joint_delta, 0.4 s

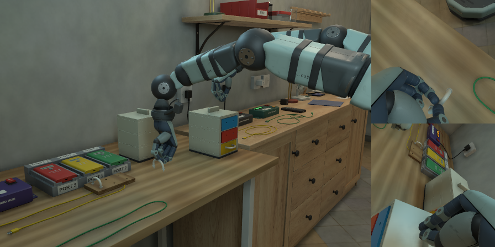R joints 116 6 31 42 1 -55 -57, 677 -77 210, 0 -1 -100, 51 86 -1, 0, tips 11 34 104, 18 40 105, 3 41 105, -10 42 102. L joints 111 9 17 47 47 -56 -133, 604 322 93, 0 66 -75, 0 75 66, 0, tips 15 -31 91, 16 -45 92, 6 -38 54, -9 -36 48. Torso joints 678. Base. Camera -24 918 399, 64 -73 -23, -75 -66 0

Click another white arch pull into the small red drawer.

R499519492567490559490500t500503499i500501500m500499500r500501500 L525545609542521529588500t501495498i501505498m500500500r500500500
